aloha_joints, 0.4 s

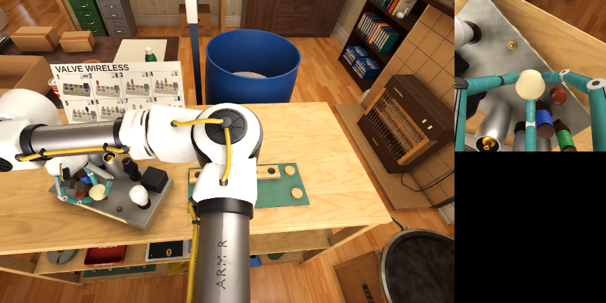R joints 106 37 -101 103 99 -85 4, 598 -139 103, -1 0 -100, 50 87 0, 37, tips 0 -25 199, 22 13 199, -21 13 199. Torso joints 329. Base. Camera 186 -302 674, 50 -33 -80, -50 -87 4
[1.850, 0.654, -1.765, 1.801, 1.734, -1.483, 0.072, 0.21, 0.000, -0.025, 0.199, 0.022, 0.013, 0.199, -0.021, 0.013, 0.199, 0.329, 0.000, 0.000, 0.000]

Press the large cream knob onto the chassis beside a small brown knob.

[1.828, 0.658, -1.775, 1.808, 1.709, -1.458, 0.076, 0.12, 0.000, -0.007, 0.193, -0.003, -0.002, 0.190, 0.003, -0.003, 0.190, 0.329, 0.000, 0.000, 0.000]
